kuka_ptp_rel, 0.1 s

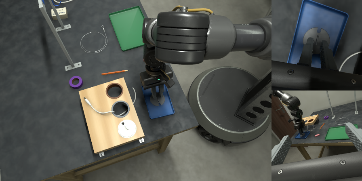R joints 48 54 -33 141 -35 -1 -82, 424 -97 292, 28 96 -7, 95 -29 -14, 110. L joints -49 133 16 124 -61 9 108, 337 484 40, -26 21 -94, 63 77 0, 16. Torso joints 626. Camera 203 815 843, 25 -34 -91, -84 -54 -2

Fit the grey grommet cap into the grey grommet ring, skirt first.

L: PTP_REL {A1 -0.38, A2 -0.19, A3 -0.13, A4 -0.11, A5 0.19, A6 -0.41, A7 -0.15}
